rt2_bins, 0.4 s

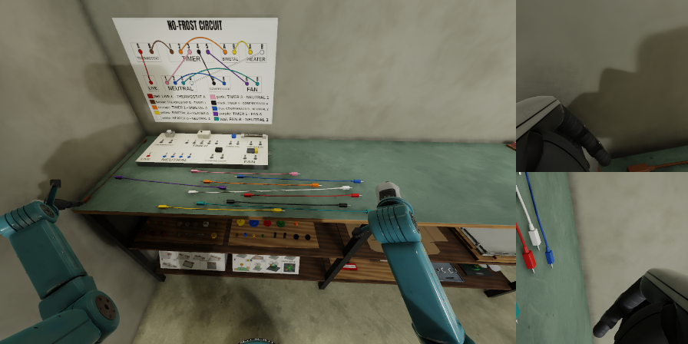R 500 -365 116, 22 -71 -67, 95 0 31, 14, tips 15 27 125, 15 67 125, 6 44 74. L 454 678 53, 71 8 -70, 11 -99 0, 13, tips 15 -27 124, 15 -66 125, 6 -44 74. Base. Camera 146 8 526, 74 7 -66, 10 -100 0

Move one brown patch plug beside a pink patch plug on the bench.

0 128 128 128 128 128 128 219 128 128 128 128 128 128 128 128 128 149 145 112 128 128 133 231 128 126 128 128 128 128 128 128 129 128 128 128
